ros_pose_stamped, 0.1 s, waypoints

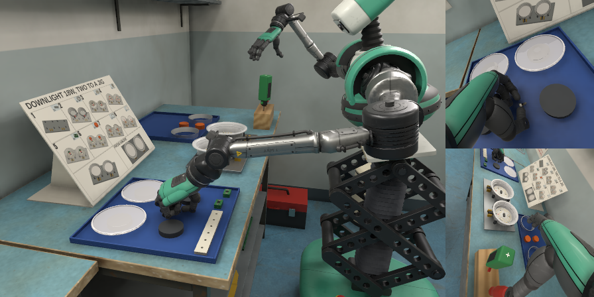R 436 -280 1066, 0 1 -100, 53 85 1, 96, tips 15 -37 106, 21 129 107, 4 131 108, -13 131 104, -31 124 84. L 553 507 785, 5 -23 -97, -97 -23 1, 5, tips 18 -32 106, 18 -62 108, 6 -43 74, -10 -40 66, -21 -39 59. Base. Camera 279 1169 1229, 22 -91 -36, -97 -24 0
right_pose: {position: {x: 0.4358, y: -0.2801, z: 1.0658}, orientation: {x: 0.276, y: 0.961, z: 0.003, w: 0.000}}
right_gripper: {position: 0.0960}
right_thumb: {thumb_x: 0.0152, thumb_y: -0.0366, thumb_z: 0.1063}
right_index: {index_x: 0.0208, index_y: 0.1294, index_z: 0.1070}
right_middle: {middle_x: 0.0037, middle_y: 0.1305, middle_z: 0.1084}
right_ring: {ring_x: -0.0128, ring_y: 0.1306, ring_z: 0.1042}
right_little: {little_x: -0.0305, little_y: 0.1243, little_z: 0.0843}
left_pose: {position: {x: 0.5532, y: 0.5073, z: 0.7849}, orientation: {x: 0.777, y: -0.617, z: 0.092, w: 0.078}}
left_gripper: {position: 0.0053}
left_thumb: {thumb_x: 0.0175, thumb_y: -0.0322, thumb_z: 0.1062}
left_index: {index_x: 0.0179, index_y: -0.0619, index_z: 0.1078}
left_middle: {middle_x: 0.0059, middle_y: -0.0431, middle_z: 0.0736}
left_ring: {ring_x: -0.0095, ring_y: -0.0400, ring_z: 0.0655}
left_little: {little_x: -0.0209, little_y: -0.0390, little_z: 0.0590}
base: {forward: 0.0000, left: 0.0000, turn_left: 0.000}

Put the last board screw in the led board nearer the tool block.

right_pose: {position: {x: 0.4356, y: -0.2802, z: 1.0654}, orientation: {x: 0.275, y: 0.961, z: 0.000, w: -0.002}}
right_thumb: {thumb_x: 0.0152, thumb_y: -0.0363, thumb_z: 0.1067}
right_index: {index_x: 0.0216, index_y: 0.1294, index_z: 0.1077}
right_middle: {middle_x: 0.0039, middle_y: 0.1297, middle_z: 0.1081}
right_ring: {ring_x: -0.0127, ring_y: 0.1294, ring_z: 0.1044}
right_little: {little_x: -0.0306, little_y: 0.1247, little_z: 0.0839}
left_pose: {position: {x: 0.5537, y: 0.5073, z: 0.7826}, orientation: {x: 0.774, y: -0.621, z: 0.094, w: 0.080}}
left_gripper: {position: 0.0056}
left_thumb: {thumb_x: 0.0175, thumb_y: -0.0316, thumb_z: 0.1062}
left_index: {index_x: 0.0178, index_y: -0.0626, index_z: 0.1082}
left_middle: {middle_x: 0.0062, middle_y: -0.0433, middle_z: 0.0734}
left_ring: {ring_x: -0.0096, ring_y: -0.0401, ring_z: 0.0648}
left_little: {little_x: -0.0207, little_y: -0.0390, little_z: 0.0591}
base: {forward: 0.0000, left: -0.0007, turn_left: -0.001}
